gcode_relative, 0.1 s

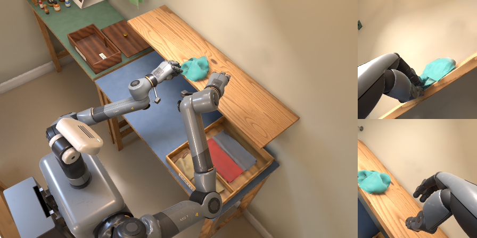R 648 91 1334, 37 22 -90, 77 46 44, 46, tips 17 16 124, 26 78 125, 6 78 125, -15 78 121. L 648 332 1212, 84 9 -53, -53 -6 -85, 0, tips 16 -40 124, 24 -52 125, 6 -51 125, -13 -48 121. Base. Camera 42 -456 2259, 36 44 -82, 82 -57 5

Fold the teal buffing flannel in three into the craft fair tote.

T1 G91 G1 X0.0 Y0.0 Z0.0 A0.0 B0.0 C0.0 S45.4
T2 M100 (thumb) 0.6 -2.1 -1.7
T2 M100 (index) 0.0 1.0 -0.9
T2 M100 (middle) 0.0 1.0 -0.7
